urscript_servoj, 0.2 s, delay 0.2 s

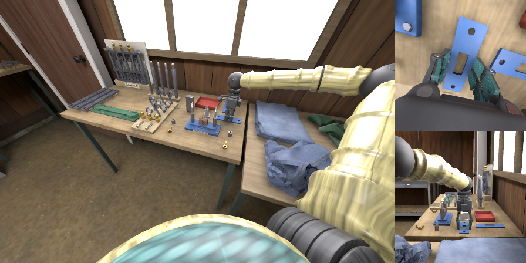R joints 135 64 38 106 -75 -76 -18, 684 -467 19, 0 0 -100, 76 -65 0, 50. Torso joints 459. Base. Head -21 42. Camera 128 -31 514, 69 -27 -67, -37 -93 0
servoj([2.3480, 1.1186, 0.6671, 1.8469, -1.3132, -1.3231, -0.3174])
rq_move(142)
set_torso([0.459])
set_base([0.000, 0.000, 0.0000])
set_head([-0.3747, 0.7386])

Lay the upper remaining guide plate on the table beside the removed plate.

servoj([2.3474, 1.1184, 0.6661, 1.8467, -1.3126, -1.3218, -0.3175])
rq_move(110)
set_base([0.000, 0.000, -0.0001])
